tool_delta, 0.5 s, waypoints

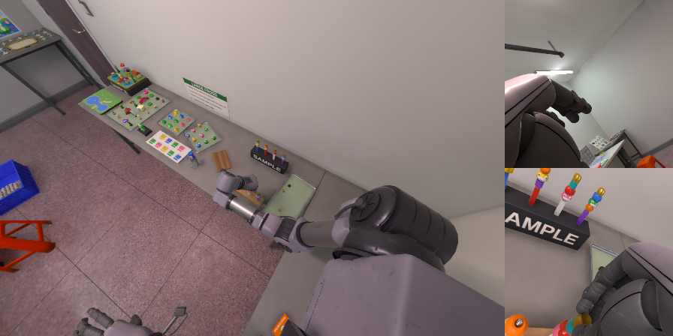R -19 819 360, 0 100 0, 87 0 49, 10, tips 15 35 124, 22 61 125, 5 59 125, -12 43 56, -28 40 51. L -378 599 -125, -77 61 19, 58 79 -19, 96, tips 15 12 123, 26 -105 124, 5 -106 125, -16 -106 122, -40 -102 103. Base. Camera 983, 0 87 50, 100 0 0

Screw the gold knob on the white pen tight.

R500500500500500500511t500493500i501506500m500507500r500499503l500499502 L500500500 B500500500
